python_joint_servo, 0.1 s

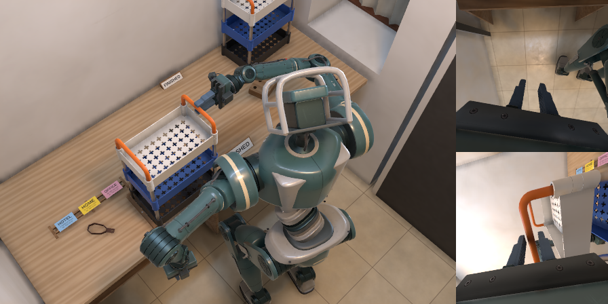R joints 84 14 -74 104 136 -23 44, 324 201 1104, -27 96 0, 0 0 -100, 26. L joints 51 121 -135 129 27 -22 42, 0 443 640, 0 0 -100, 0 -100 0, 27. Torso joints 275. Base. Camera -572 570 2317, 48 -26 -84, -46 -89 1
right.servo_j([1.461, 0.253, -1.286, 1.823, 2.376, -0.397, 0.762])
right.gripper.move(0.026)
left.servo_j([0.888, 2.118, -2.357, 2.252, 0.476, -0.378, 0.738])
left.gripper.move(0.027)
torso.move(0.275)
base.move(0.000, 0.000, 0.000)

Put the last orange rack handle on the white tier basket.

right.servo_j([1.465, 0.256, -1.286, 1.824, 2.376, -0.401, 0.765])
right.gripper.move(0.028)
left.servo_j([0.889, 2.117, -2.358, 2.251, 0.476, -0.378, 0.738])
